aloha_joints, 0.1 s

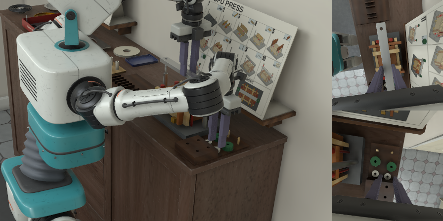R joints 123 52 -118 107 -71 83 -136, 436 -260 46, 0 0 -100, 9 -100 0, 37. L joints 126 0 -103 66 -53 95 -22, 455 -34 184, 0 0 -100, 100 10 0, 28. Torso joints 356. Base. Camera -438 -1458 913, 44 77 -46, 88 -48 5
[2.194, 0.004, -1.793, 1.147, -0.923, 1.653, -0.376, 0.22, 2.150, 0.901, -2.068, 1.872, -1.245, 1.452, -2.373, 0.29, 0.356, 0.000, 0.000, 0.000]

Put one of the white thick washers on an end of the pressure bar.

[2.193, 0.004, -1.793, 1.147, -0.924, 1.653, -0.377, 0.00, 2.142, 0.899, -2.070, 1.872, -1.251, 1.445, -2.371, 0.29, 0.356, 0.000, 0.000, 0.000]
